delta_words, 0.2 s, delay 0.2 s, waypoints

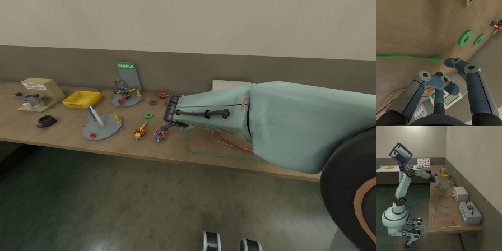R -5 415 440, 9 76 64, 10 -65 76, 31, tips 0 28 103, 18 10 147, -18 10 146. Base. Camera 1279, 0 70 71, 100 0 0

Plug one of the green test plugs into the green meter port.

R right 5 down 20 away 5 close 1t500500500i500500500m501500500 B500500500
